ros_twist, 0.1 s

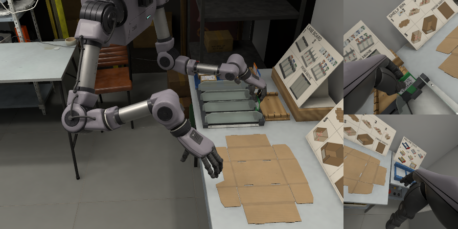R 468 -407 270, 0 0 -100, 100 0 0, 96, tips 15 -12 123, 26 105 124, 5 106 125, -16 106 122, -40 102 103. L 543 266 106, 10 2 -99, -97 -23 -11, 0, tips 15 -42 124, 21 -55 125, 5 -53 125, -11 -50 122, -29 -50 109. Base. Camera 685 -1134 1016, -32 74 -59, 93 38 -2

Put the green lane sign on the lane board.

right_twist: {linear: {x: 0.000, y: 0.000, z: 0.000}, angular: {x: 0.00, y: 0.00, z: 0.00}}
right_gripper: {position: 0.096}
right_thumb: {thumb_x: 0.000, thumb_y: 0.000, thumb_z: 0.000}
right_index: {index_x: 0.000, index_y: 0.000, index_z: 0.000}
right_middle: {middle_x: 0.000, middle_y: 0.000, middle_z: 0.000}
right_ring: {ring_x: 0.000, ring_y: 0.000, ring_z: 0.000}
right_little: {little_x: 0.000, little_y: 0.000, little_z: 0.000}
left_twist: {linear: {x: 0.002, y: 0.006, z: -0.017}, angular: {x: 0.00, y: 0.00, z: 0.00}}
left_gripper: {position: 0.000}
left_thumb: {thumb_x: 0.000, thumb_y: 0.000, thumb_z: 0.000}
left_index: {index_x: 0.000, index_y: 0.000, index_z: 0.000}
left_middle: {middle_x: 0.000, middle_y: 0.000, middle_z: 0.000}
left_ring: {ring_x: 0.000, ring_y: 0.000, ring_z: 0.000}
left_little: {little_x: 0.000, little_y: 0.000, little_z: 0.000}
cmd_vel: {linear: {x: 0.000, y: 0.000}, angular: {z: 0.00}}
